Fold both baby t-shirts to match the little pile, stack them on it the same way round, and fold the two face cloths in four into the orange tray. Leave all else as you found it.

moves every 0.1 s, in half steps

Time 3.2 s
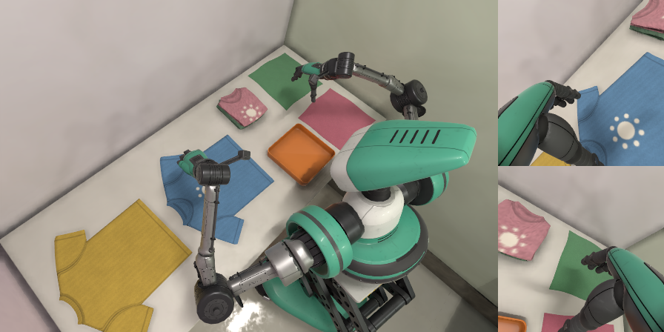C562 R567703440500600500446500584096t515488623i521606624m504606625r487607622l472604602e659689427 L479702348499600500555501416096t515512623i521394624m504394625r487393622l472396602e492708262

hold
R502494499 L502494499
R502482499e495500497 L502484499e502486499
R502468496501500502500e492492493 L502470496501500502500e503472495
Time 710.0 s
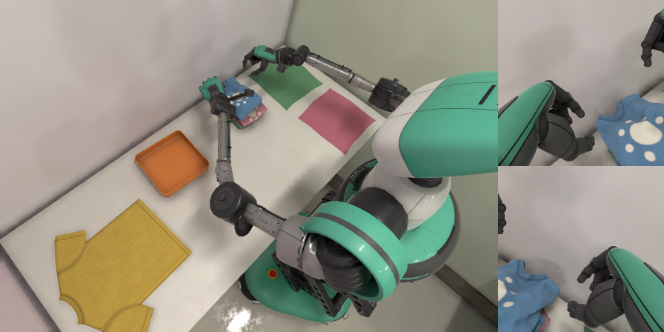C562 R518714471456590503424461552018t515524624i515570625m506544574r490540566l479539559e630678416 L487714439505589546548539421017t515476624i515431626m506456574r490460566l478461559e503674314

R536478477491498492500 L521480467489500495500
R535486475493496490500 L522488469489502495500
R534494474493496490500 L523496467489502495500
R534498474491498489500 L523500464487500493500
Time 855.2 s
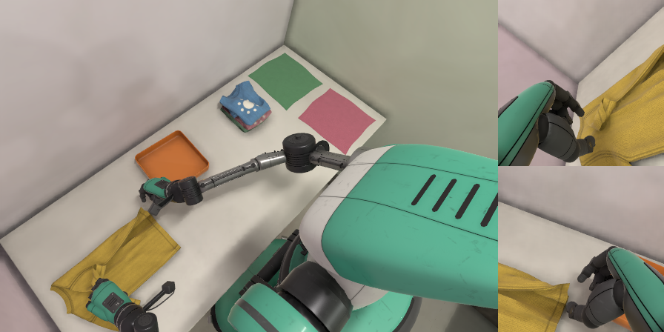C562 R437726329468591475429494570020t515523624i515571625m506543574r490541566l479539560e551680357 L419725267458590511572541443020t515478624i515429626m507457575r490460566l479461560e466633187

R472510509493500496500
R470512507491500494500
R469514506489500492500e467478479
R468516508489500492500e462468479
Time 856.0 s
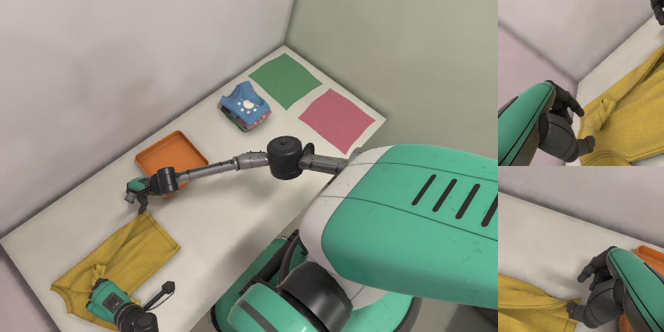C562 R426734330479590461429513569020t515523624i515571625m506543574r490541566l479539560e537670347 L419725267458590511572541443020t515478624i515429626m507457575r490460566l479461560e466633187

R493530499e481492473
R497532497499500499500e487498473 L501498501
R500532497e490504473
R503520491e497506489
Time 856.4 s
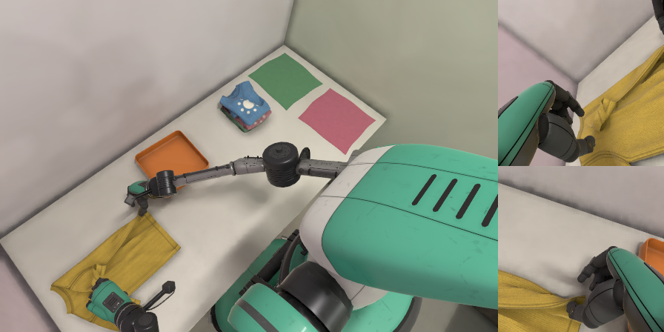C562 R425740330481590460429515569020t515523624i515571625m506543574r490541566l479539560e534669341 L420724268458590511572541443020t515478624i515429626m507457575r490460566l479461560e466633187

R508506486500500500500
R517496480
R525494474
R528494474
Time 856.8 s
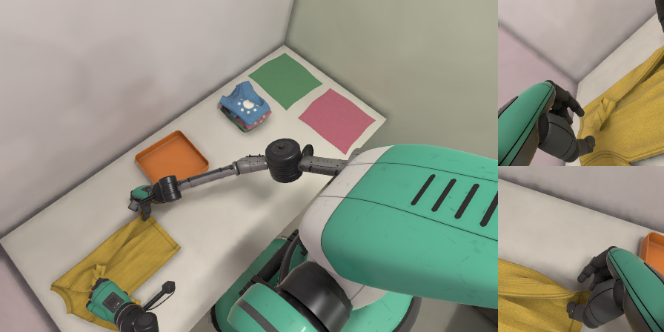C562 R429740325480590460429515569020t515523624i515571625m506543574r490541566l479539560e537671345 L420725268458590511572541443020t515478624i515429626m507457575r490460566l479461560e466633187

R525496474
R524496476
R524498476499500499500
R524498476
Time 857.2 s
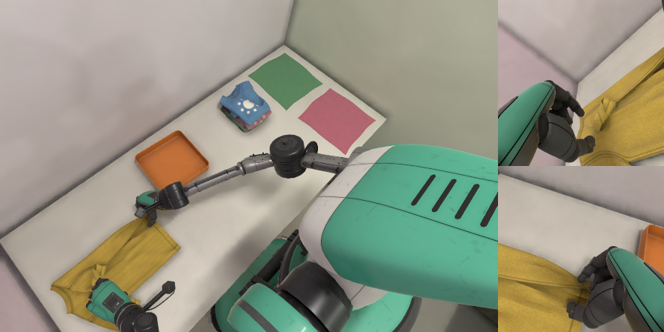C562 R434739320480590460429515569020t515523624i515571625m506543574r490541566l479539560e540673350 L420725267458590511572541443020t515478624i515429626m507457575r490460566l479461560e466633187

R522498477
R522498477
R520498480
R515500484
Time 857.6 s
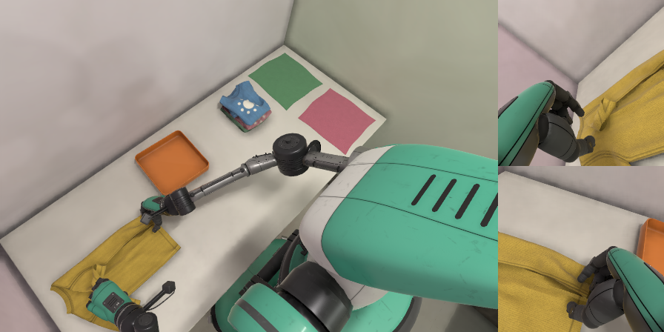C562 R438739316480590460429515569020t515523624i515571625m506543574r490541566l479539560e543675352 L420725267458590511572541443020t515478624i515429626m507457575r490460566l479461560e466633187

R510500487
R507500493
hold
hold
hold
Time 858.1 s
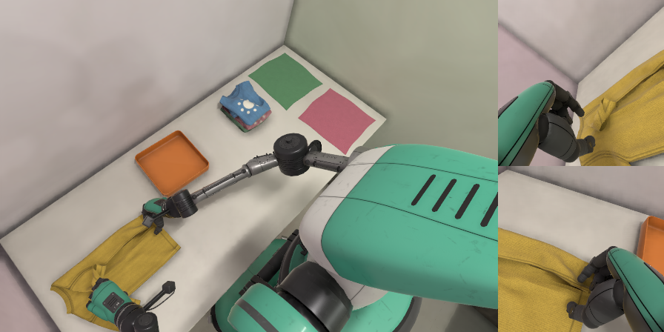C562 R440739315480590460429515569020t515523624i515571625m506543574r490541566l479539560e544675353 L420725267458590511572541443020t515478624i515429626m507457575r490460566l479461560e466633187

R500494500t500502500i500498500 L494500506499496496500t500499500i500503499
R501488499503498500500t500506499i500493499m500500498r500500498l500500498 L485498513496494493500t501494499i501508498m500500498r500500498l500500498
R503482500504498501500t500501500i500498500m500501500r501500500l501500500 L478498520494492489500t500499500i500502500m499500500r499500500l501500500
R504478501506500503500t500499500i500501500l500500501 L475498523494490486500t500496499i500504499m500500498r500500499l500500499
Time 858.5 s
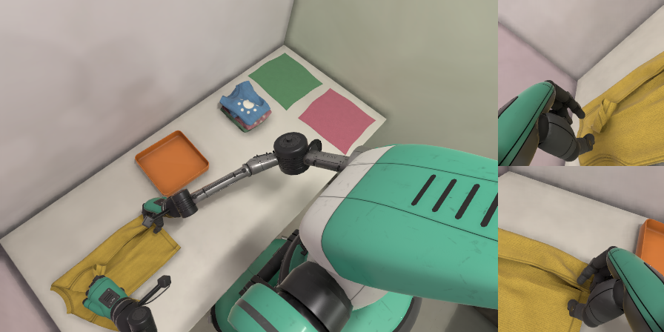C562 R440737315480590461429514569014t515526624i515567625m506543573r490541565l479539559e544675354 L417725269462592508575536445014t515474624i516434624m507457573r490460565l479461559e466635187

R506474503507500504500m500500501r500500501l500500501 L481498523494488483500t499502501i499496501m500500501r500500501l500500501
R506472503509500503500 L482496519494484483500t500502501
R506474506510500504500 L485496513496482482500
R506474508510500504500 L486498509498480482500t500501500
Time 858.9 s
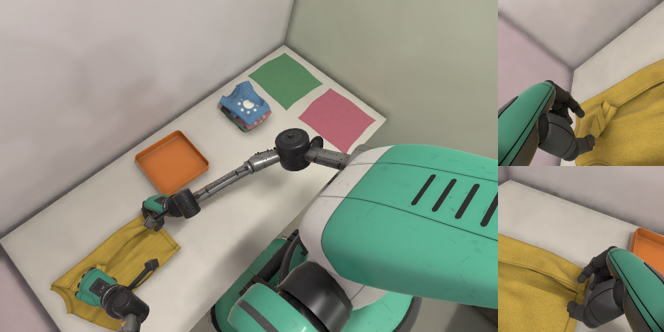C562 R441732316478592466429508570018t515524624i515570625m506543574r490541566l478539560e545673356 L413725273473596501585524453018t515476625i515431625m507457574r490460566l478461560e464640189

R506478511510500504500 L489498506500482486500
R504480510509500506500 L490498504498482487500
R503486508507500504500 L493498502500486489500
R502488507506498503500 L496498499500490492500
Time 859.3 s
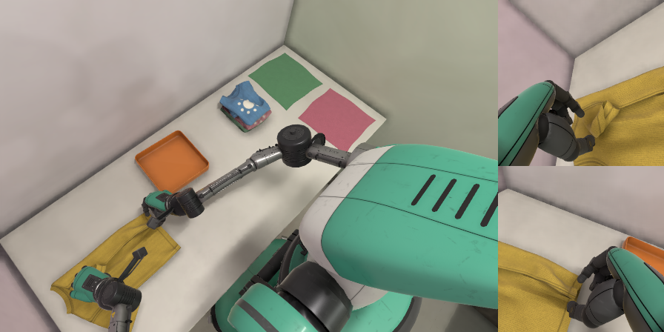C562 R442728318474593472429501570018t515524624i515570625m506543574r490541566l478539560e546672358 L412724274483599499592515464018t515476624i515430625m507457574r490460566l478461560e463644191

hold
hold
L500500500500498500500
hold
